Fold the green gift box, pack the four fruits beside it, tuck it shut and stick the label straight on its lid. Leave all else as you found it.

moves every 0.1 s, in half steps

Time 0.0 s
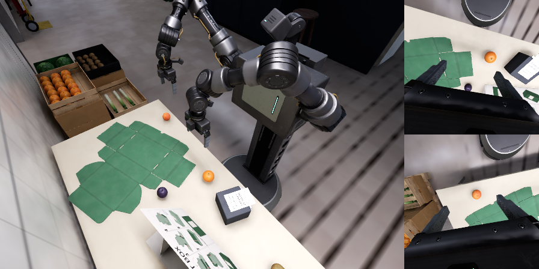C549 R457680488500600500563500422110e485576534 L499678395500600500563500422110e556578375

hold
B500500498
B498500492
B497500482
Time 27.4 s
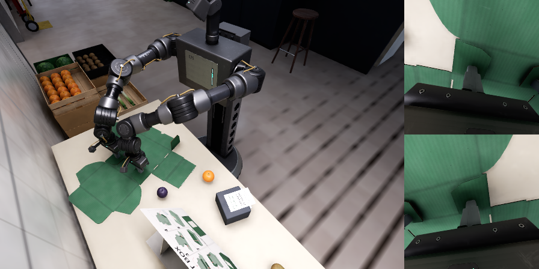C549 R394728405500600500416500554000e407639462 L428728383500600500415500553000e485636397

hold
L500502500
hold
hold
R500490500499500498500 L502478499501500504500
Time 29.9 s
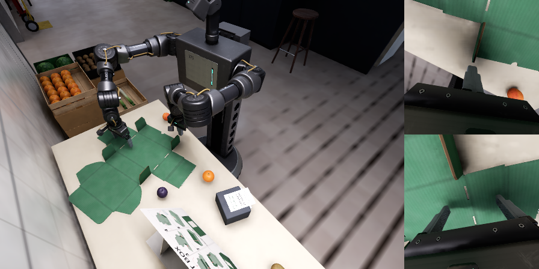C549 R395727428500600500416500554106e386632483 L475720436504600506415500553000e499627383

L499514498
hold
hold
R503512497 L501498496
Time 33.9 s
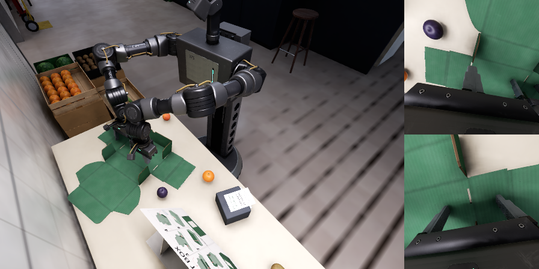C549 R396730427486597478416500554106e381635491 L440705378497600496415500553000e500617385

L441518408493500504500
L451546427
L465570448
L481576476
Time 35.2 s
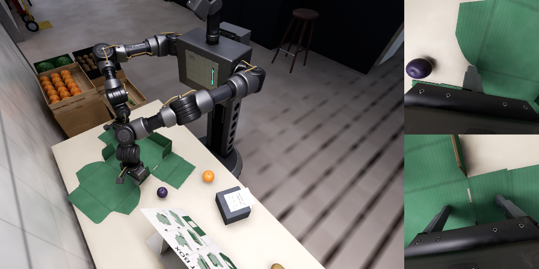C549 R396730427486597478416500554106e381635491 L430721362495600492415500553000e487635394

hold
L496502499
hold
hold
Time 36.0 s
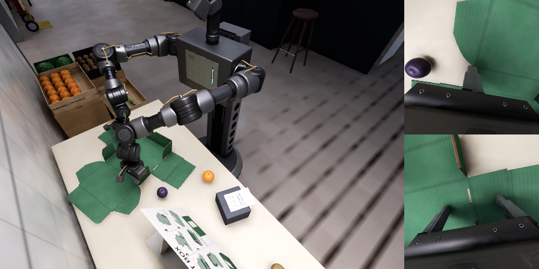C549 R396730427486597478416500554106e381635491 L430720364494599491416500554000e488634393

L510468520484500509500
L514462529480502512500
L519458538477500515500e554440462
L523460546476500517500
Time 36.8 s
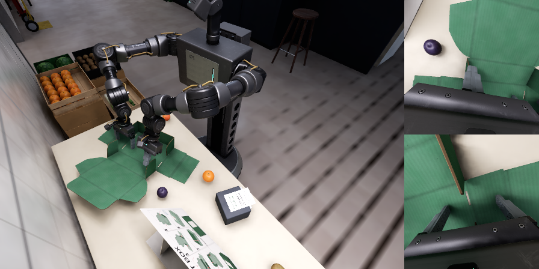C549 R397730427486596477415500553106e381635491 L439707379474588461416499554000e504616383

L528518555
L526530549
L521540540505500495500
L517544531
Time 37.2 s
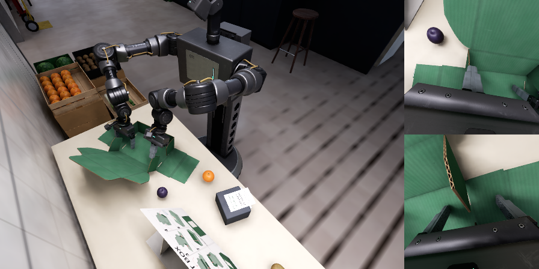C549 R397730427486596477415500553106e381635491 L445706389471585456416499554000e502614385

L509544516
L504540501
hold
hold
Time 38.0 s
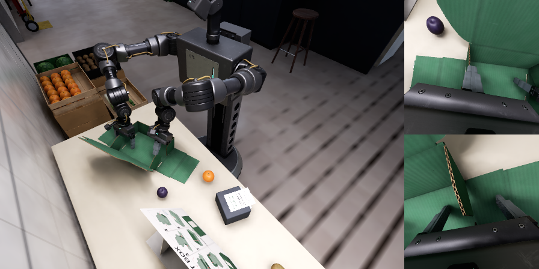C549 R397730427486596477415500553106e381635491 L448708395472586458416499555000e499613387

L514528527e481500520
L514532527e476494527
L511532524e476500525
L510532522
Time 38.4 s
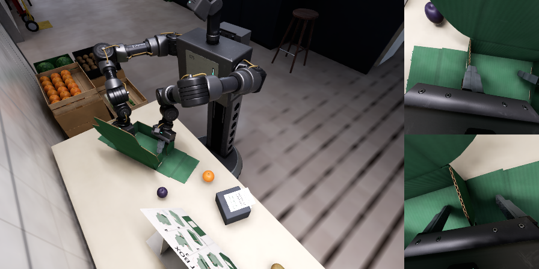C549 R397730427486596477415500553106e381635491 L451712401472586458416499554000e495613392

L507528517
L503520510
hold
L498510501
L498510499
R493534504491500505474
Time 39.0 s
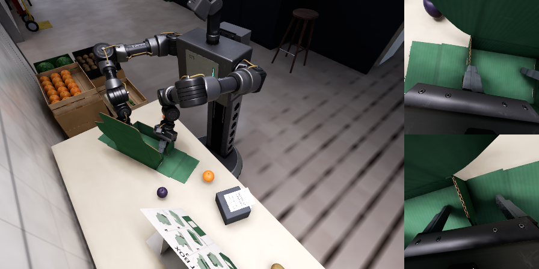C549 R397730427486596477415500553106e381635491 L452714403472586458416499555000e493614393

R497528503491494505500
R501522502491490505460
R502520501491490505460e494504510
R501516502491494505467e494504510
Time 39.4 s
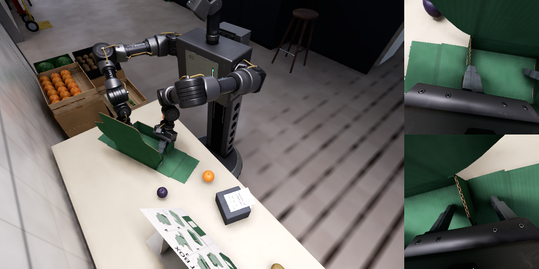C549 R397729427487596476413500550078e381634491 L452715403472586458416500555000e493614393

hold
hold
R499518502
R499518502493498504460
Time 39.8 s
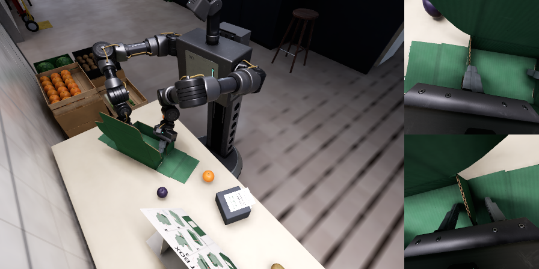C549 R397729427487596476413500549059e381633491 L452715403472587458416500555000e494614393

R499518502493498504460
R499518502493498504460
R499518502493500504469
hold
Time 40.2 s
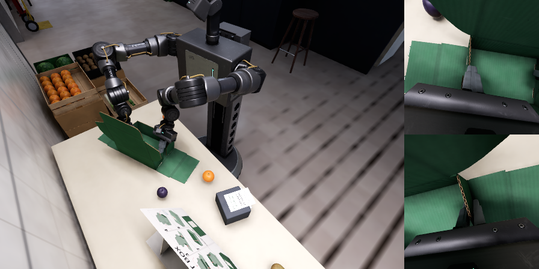C549 R398729427486596475413500549003e381633491 L452715403472587458416500555000e494614393

hold
L504496501
L512476505
L530466496505498496500
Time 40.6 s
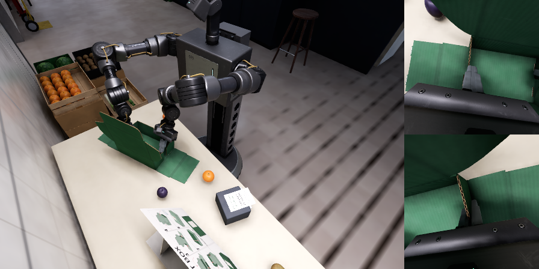C549 R398729427486596475413500549002e381633491 L452714403473587458416500554000e494612393

L560472475516496489500
L581484457526494482500
R499520502 L589494448530494481500
L584506452530494481500e610502426
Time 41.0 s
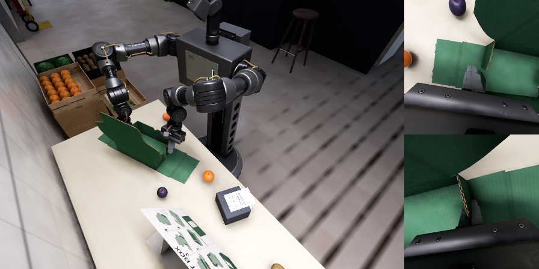C549 R398729427486596475413500549002e381633491 L468708396482594471414500552000e513608379

L576522458529494484500e595516440
L555550468521494486500
L530580481
L512590490
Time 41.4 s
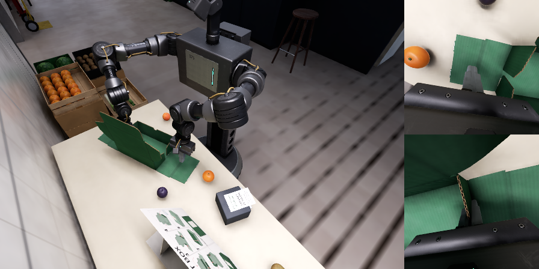C549 R398729427486596475413500549002e381633491 L479715390491598485413500548000e526615370

L501576498500500500500
L500552500
L498524501
hold
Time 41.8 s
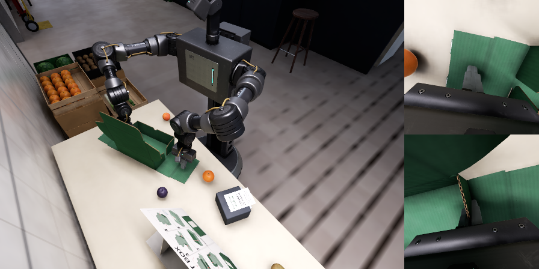C549 R398729427486596475413500549002e381633491 L480729389492599485413500548000e524625368

hold
L498500501
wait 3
L498500501
hold
hold
R499510502496500501500 L498510499
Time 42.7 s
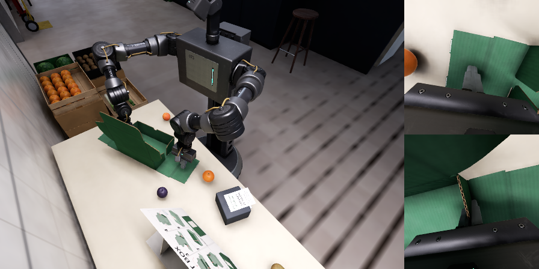C549 R398729427486596475413500549002e381633491 L480729389491598485413500548000e524625368

R499502502500500500500 L498518501
R494502510500500500500 L494514510
R488502518 L489510520
R481504530 L480510533
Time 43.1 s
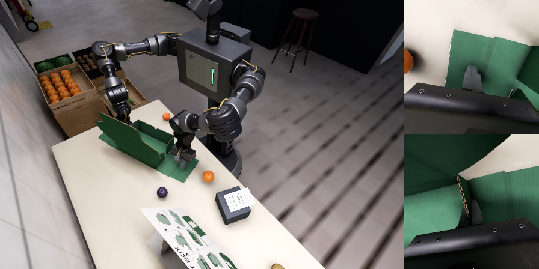C549 R397729430487597477413500549002e380633492 L479730391491598484412500548000e522626369

R473504537 L474510542e458506520
R470504542 L472510547e451502526
R468506542 L472510547
R468508542 L472510547
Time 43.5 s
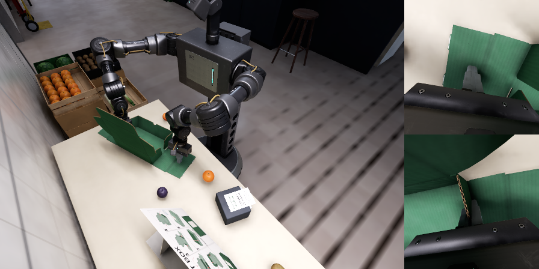C549 R393728437488597478413501549003e376632500 L475730398492598484412500548000e513625373

R469508540 L473510545
R474508534 L478510539
R478510525 L483506530
R485518513 L490490517
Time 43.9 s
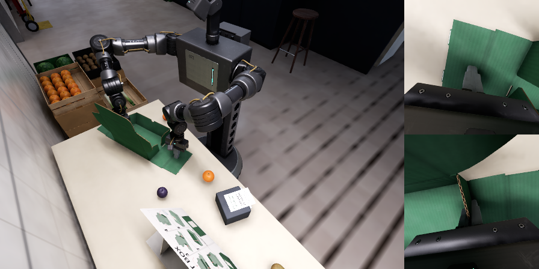C549 R388728444488597477413501548002e373632508 L470730406492598484412500548000e507626378

R490528503 L502472506502502501500
R494530500 L518468489507504510500
L533476476512504520500
L543486469515504525500
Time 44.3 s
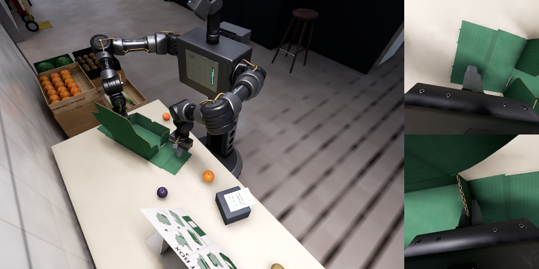C549 R388728444488596477412500548002e373633509 L475724404482598490414489550000e516623372

L545490469516506527500
L542500472516506527500
L535506476516506527500
L526512482515504523500
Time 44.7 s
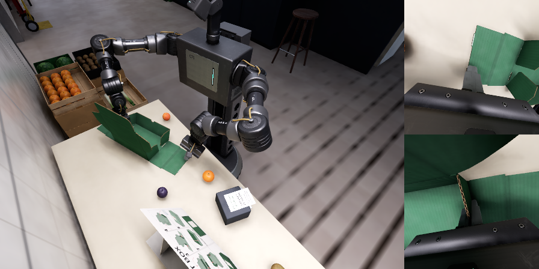C549 R388728444487596477412500548002e373633509 L484723399463593501420468551000e547630361

L515514487511504516500e590538487
L504510493507502509500e545518496
hold
hold
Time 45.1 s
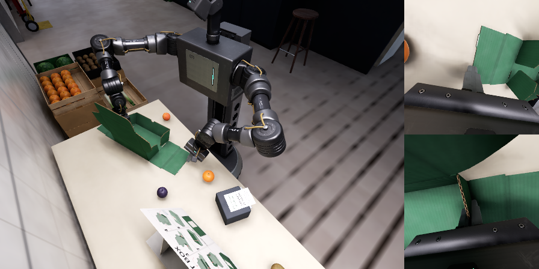C549 R388728444487596477412500548002e373633509 L486725398458591505423461551000e559635359

hold
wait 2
L495504497
L493504496
hold
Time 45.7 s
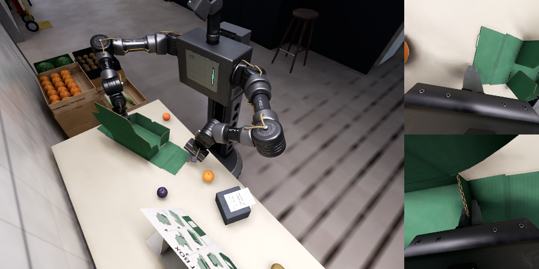C549 R388728444487596477412500548002e373633509 L486725397458591505423461551000e559635359

hold
hold
L490480507
L480456516
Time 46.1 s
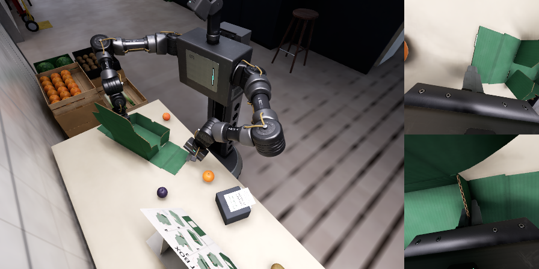C549 R388728444487596477412500548002e373633509 L486724398458591505423461551000e558634359

L465436531497500497500
L454430542493500491500
L440440554487498483500
L429458559478498475500e308396585
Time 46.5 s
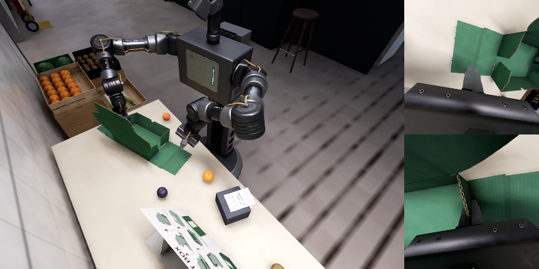C549 R388728444487596477412500548002e373633509 L476709408465594499420470553000e539619364

L424472563475498472500e305406612
L423474565475498472500
L421482566478496473500
L422492563481498478500
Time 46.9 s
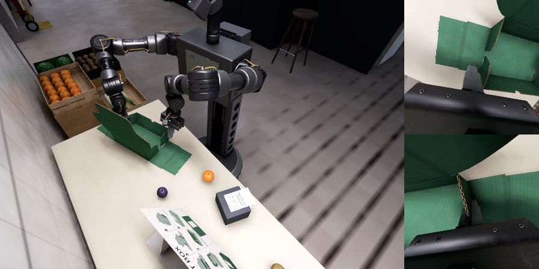C549 R388728444487596477413500548002e373633509 L461704421483597482416495554000e504604388

R494530500 L431508550490500486500
L445520534
L467518515
hold
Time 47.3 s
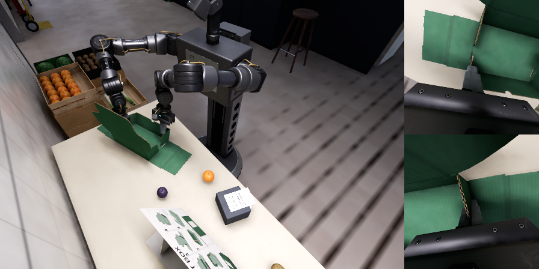C549 R388728444487596477412500548002e373633509 L453707428487597479416500554000e491605401

hold
hold
R496524499498502501500 L493514496
R499520498 L492524492
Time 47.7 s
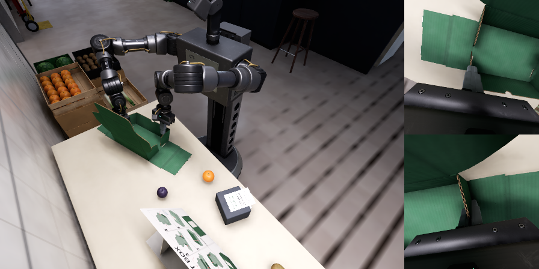C549 R388728444488596477412500548002e373633509 L452708428487597480416500554000e491606401

R500514500500500500500 L489524489
R500510500 L488518487e498508499
R500510500498500501500 L487520483
R500508500498500501500 L486520485
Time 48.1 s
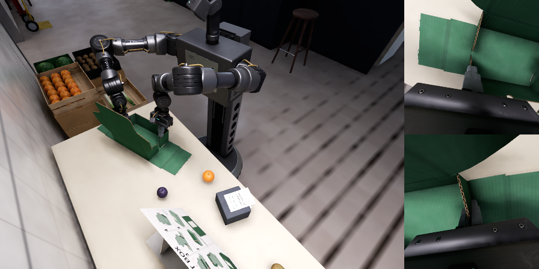C549 R388729444486596475412500548002e373633509 L450710425487597479416500554000e490607400

R499510498495500504500 L486520487
R497510497489500505500 L489518489
R496512495486500508500 L494514493
R496512493484502511500
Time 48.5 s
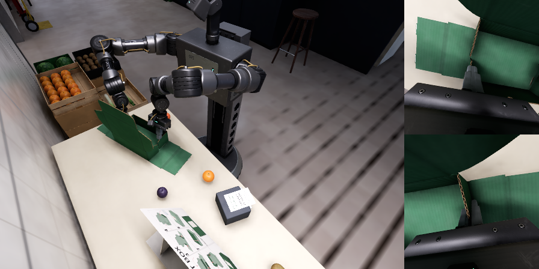C549 R388729444484594470412500548003e372634511 L448711423487597479416500554000e490609400

R496516495486502508500 L500510500
R496518495
R496520495490500507500
hold
hold
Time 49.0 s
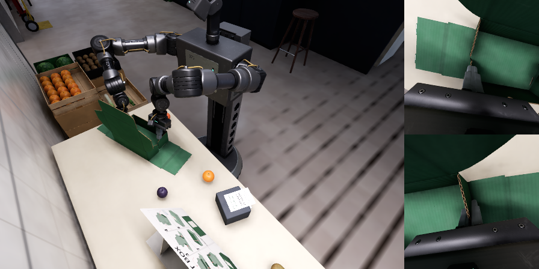C549 R388729444483594469413500548002e372635512 L448711423486597479416500554000e490609400

L509488504
L521470500
L540470472499500502500
L558484440498500507500
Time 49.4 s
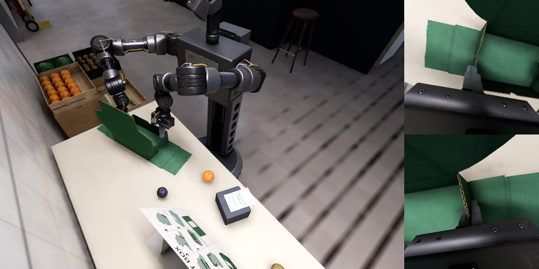C549 R388729444483593469412500548002e372635512 L452707422486597479416500554000e494606397

L569500421498500507500e574488430
L570506414498500507500e580494430
L569512421500500508500
L570516424505502511500
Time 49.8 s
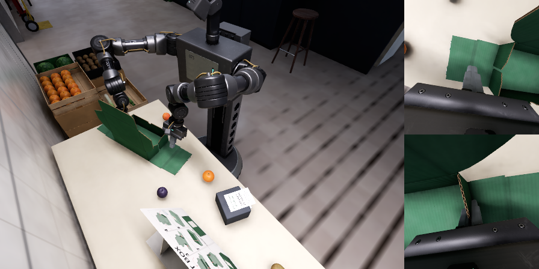C549 R388729444483593469412500548002e372635512 L467707405480595478416495554000e510605382

L573526434516504514500
L573536442525508516500
L562550454528508519500
L547560466529508521500e666596446
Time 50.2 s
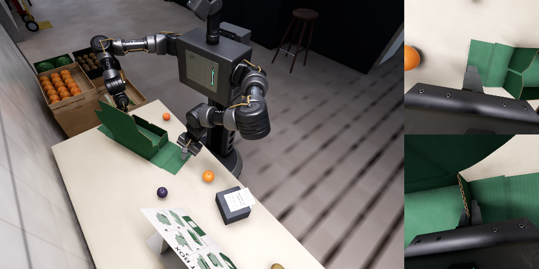C549 R388729444483593469412500548002e372635512 L481714394468595493420477556000e543618363

L526564480524506518500
L507558494519506516500
L496536499
L496514499
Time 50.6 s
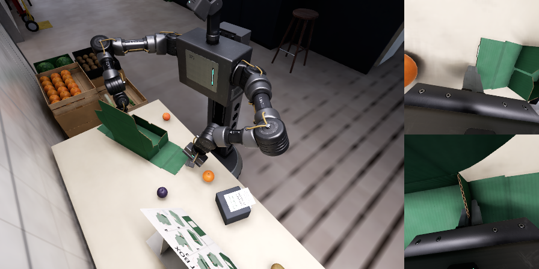C549 R388729444483593469412500548002e372635512 L485725391458591507426462555000e561633359

hold
hold
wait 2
L498500501
hold
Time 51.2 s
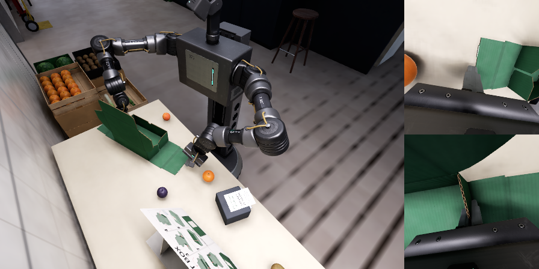C549 R388729444483593469412500548002e372635512 L485725392458591507426462555000e561633359

hold
hold
R496520495488502501500 L490512501504502505500
R496520495484502496500 L483522505507504509500
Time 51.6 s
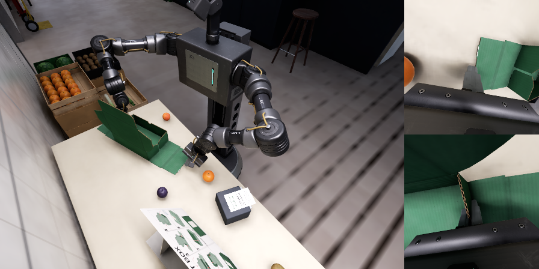C549 R388729444484593468412502548002e372635512 L484726392457590509427459555000e562634359

R496520495484502494500 L474522511507504510500
R496518495485502498500 L469510515505502509500
R496520495488502503500 L475486513500500508500
R496520495492502508500 L482464509496500509500
